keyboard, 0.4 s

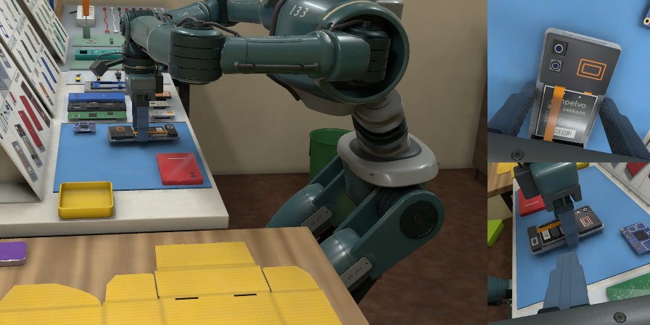R -198 406 1563, 3 45 -89, -100 0 -3, 0. L -189 462 1434, 0 100 0, -25 0 97, 71. Base. Camera 487, 2 34 94, 100 -5 0

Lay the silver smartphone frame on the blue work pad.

R> w1 L> a1 f11 e2 x9
